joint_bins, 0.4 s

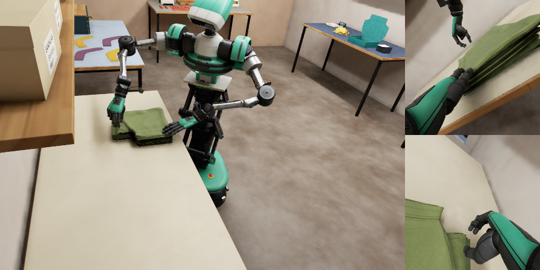R joints 85 56 -95 89 -118 44 -146, 601 -272 901, 2 -4 -100, 98 18 1, 34, tips 15 22 124, 24 71 125, 6 72 125, -10 40 66, -21 39 59. L joints 51 46 -83 110 20 -32 42, 442 9 813, 20 -18 -96, -67 70 -26, 31, tips 55 -104 74, 27 -145 92, 5 -154 101, -18 -145 97, -40 -122 85. Torso joints 289. Base. Camera 1709 512 1748, -80 -23 -56, -34 94 9

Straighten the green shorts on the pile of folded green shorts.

131 124 127 124 142 124 91 123 128 124 128 128 132 128 128 132 128 128 128 128 128 128 128 128 128 128 128 128 128 128 44 128 128 128 128 129 131 128 129 128 128 128 128 128 128 128 128 128 128 128
